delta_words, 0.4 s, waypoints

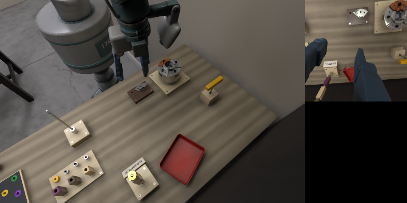R -57 371 325, 0 100 0, 97 0 24, 59. Base. Camera 621, -6 86 50, 100 7 0

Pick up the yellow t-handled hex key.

R right 103 down 18 away 11 cw 28 close 8 B500500500
